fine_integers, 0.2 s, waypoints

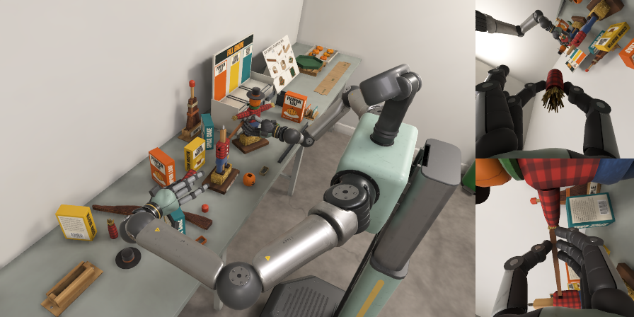R 648 -329 209, 100 7 -1, -1 2 -100, 4, tips 0 -13 144, 23 9 146, 0 9 146, -23 10 146. L 559 290 350, 2 -100 -8, 86 6 -51, 24, tips 0 21 144, 23 -78 145, 0 -20 146, -23 -86 142. Base. Camera 76 906 1095, 34 -70 -63, -87 -48 6
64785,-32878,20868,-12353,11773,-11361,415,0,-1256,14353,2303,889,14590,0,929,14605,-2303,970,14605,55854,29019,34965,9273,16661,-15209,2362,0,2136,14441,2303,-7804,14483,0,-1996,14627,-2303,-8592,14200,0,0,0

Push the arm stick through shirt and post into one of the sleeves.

64939,-31448,20774,-12299,11856,-11360,0,0,784,13265,2303,-168,14170,0,-262,14107,-2303,-219,14108,55876,29042,34955,9261,16663,-15226,853,0,735,13942,2303,-7769,14499,0,108,13823,-2303,-8868,13990,7,-8,3
